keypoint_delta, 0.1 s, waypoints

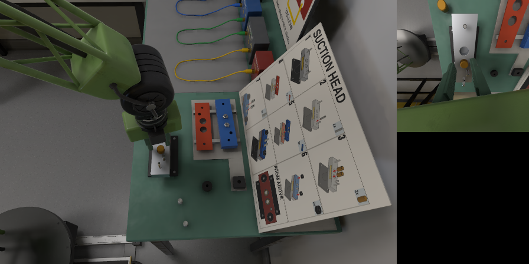R -86 584 283, 0 100 1, 96 0 30, 30. Base. Camera 674, 2 88 48, 100 -2 0

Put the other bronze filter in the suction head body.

R473470555499500499499500499 B501500500
